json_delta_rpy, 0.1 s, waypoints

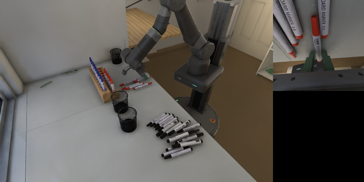R 416 -194 838, -47 16 -87, -31 -95 -1, 20. Base. Camera 1084 435 1503, -51 -56 -65, -71 70 -4

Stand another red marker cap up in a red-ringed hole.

{"arm": {"position": {"x": 18.3, "y": -5.9, "z": -0.8}, "rotation": {"roll": 0.0, "pitch": -0.1, "yaw": 0.0}}, "base": {"forward": 0.4, "left": -0.1, "turn_left": 0.0}}
